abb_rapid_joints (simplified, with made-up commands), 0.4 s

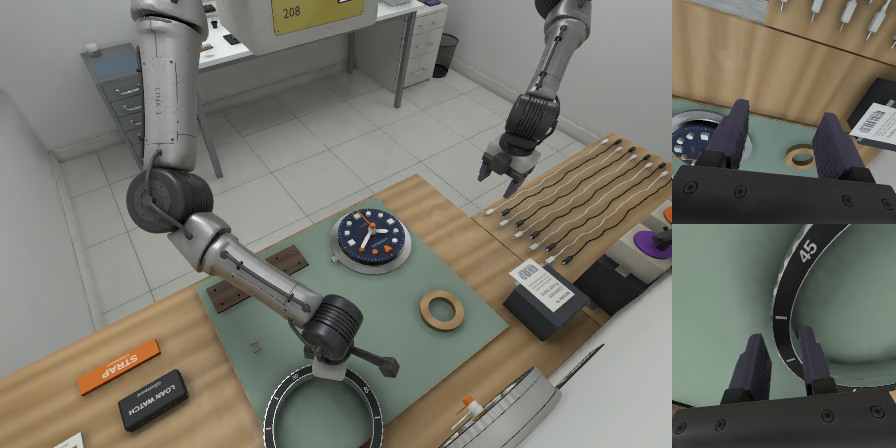R joints 37 30 -52 67 48 -77 -20, 549 -275 66, 0 1 -100, 73 -69 0, 29. L joints 73 49 -105 107 70 -68 -22, 450 248 191, 0 1 -100, 100 9 0, 60. Torso joints 569. Base. Camera 736 -409 756, -52 37 -77, 56 83 2
T_ROB_R: MoveAbsJ [37.1,29.6,-52.1,67.3,47.6,-77.5,-19.6], v10, fine, tool0;
T_ROB_R: g_MoveTo 28.9;
T_ROB_L: MoveAbsJ [72.6,49.3,-104.8,107.1,69.5,-67.7,-21.6], v10, fine, tool0;
T_ROB_L: g_MoveTo 60.0;
Set_torso [568.8];
Set_base [0.0,0.0,0.0];

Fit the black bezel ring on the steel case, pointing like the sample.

T_ROB_R: MoveAbsJ [36.9,28.5,-52.4,64.6,47.1,-75.6,-20.6], v40, fine, tool0;
